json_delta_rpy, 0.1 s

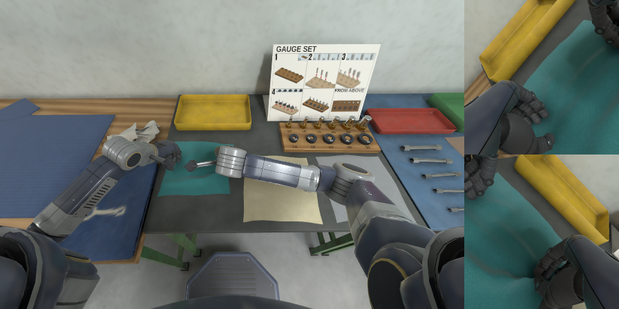R 449 36 14, -1 0 -100, 99 16 -1, 0, tips 16 47 120, 21 59 124, 4 63 124, -13 60 122, -28 62 109. L 467 218 16, -1 0 -100, -95 32 1, 22, tips 15 -28 124, 21 -66 126, 4 -65 126, -13 -66 122, -27 -68 109. Base. Head 0 54. Camera 106 1 582, 58 0 -81, 0 -100 0

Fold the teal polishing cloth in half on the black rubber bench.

{"right": {"position": {"x": 0.8, "y": -0.2, "z": 1.8}, "thumb": {"thumb_x": 1.8, "thumb_y": 8.1, "thumb_z": -3.4}, "index": {"index_x": -0.2, "index_y": -3.9, "index_z": -1.0}, "middle": {"middle_x": 0.0, "middle_y": -2.8, "middle_z": -0.7}}, "left": {"position": {"x": 0.0, "y": -0.1, "z": 1.8}, "grip": 0.22}}
